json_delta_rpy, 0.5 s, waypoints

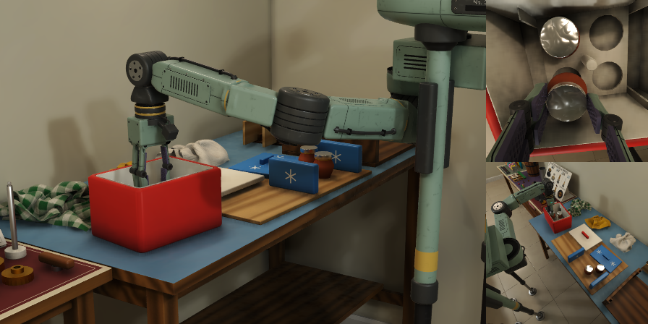R 597 420 121, 0 0 -100, -12 -99 0, 47. Base. Camera -694 1450 596, 68 -69 -25, -71 -70 -2

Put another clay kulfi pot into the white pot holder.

{"arm": {"position": {"x": -0.6, "y": 0.1, "z": -34.1}, "rotation": {"roll": 0.5, "pitch": -0.2, "yaw": 0.0}, "grip": 0.35}, "base": {"forward": -0.2, "left": -0.1, "turn_left": 0.0}}
